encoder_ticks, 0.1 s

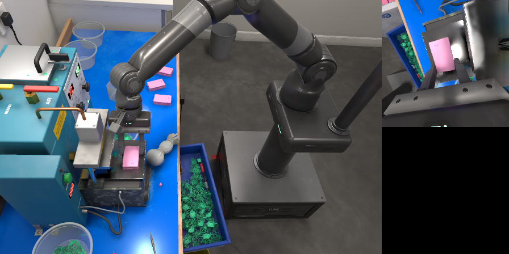R joints -1 49 38 73 -14 57 -57, 692 332 159, 0 31 -95, 100 -1 0, 44. Camera 591 801 856, -9 -62 -78, -100 4 8
2041,2608,2486,2880,1887,2695,1402,44

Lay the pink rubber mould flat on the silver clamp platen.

2042,2608,2486,2880,1887,2694,1402,54
